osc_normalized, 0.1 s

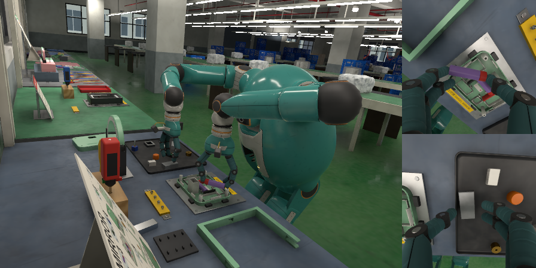R 452 -31 55, 0 0 -100, 29 -96 0, 41, tips 0 -30 145, 12 29 147, -12 29 147. L 375 239 87, 1 0 -100, 86 -52 1, 55, tips 0 37 145, 12 -40 147, -12 -31 146. Base. Camera 708 931 483, -35 -88 -31, -94 33 9

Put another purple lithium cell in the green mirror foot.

[0.000, 0.000, 0.000, 0.000, 0.000, 0.000, 0.33, 0.000, 0.000, 0.000, 0.000, 0.000, 0.000, 0.000, 0.000, 0.000, -0.025, -0.132, 0.002, 0.004, 0.002, -0.296, 0.37, 0.000, 0.000, 0.000, 0.000, 0.000, 0.000, 0.000, 0.000, 0.000, 0.000, 0.000, 0.000]
